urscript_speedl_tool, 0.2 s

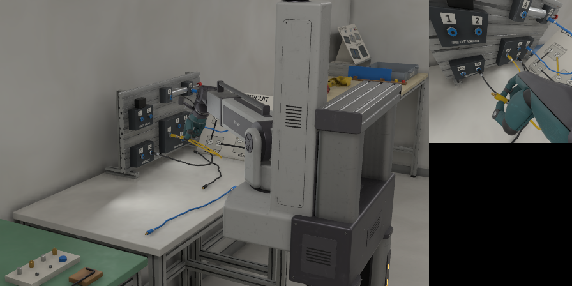R -113 651 2342, -33 93 -19, -11 16 98, 0, tips 18 39 102, 19 58 103, 7 33 70, -8 29 65, -17 31 56. Base. Camera 809, 0 27 96, 100 0 0

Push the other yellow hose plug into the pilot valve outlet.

speedl(in_tool([0.103, 0.070, -0.087, -0.20, -0.08, 0.63]), a=5)
rq_move(254)
set_thumb([0.000, 0.000, 0.000])
set_index([0.000, 0.000, 0.000])
set_middle([0.000, 0.000, 0.000])
set_ring([0.000, 0.000, 0.000])
set_little([0.000, 0.000, 0.000])
set_base([0.000, 0.000, 0.00])
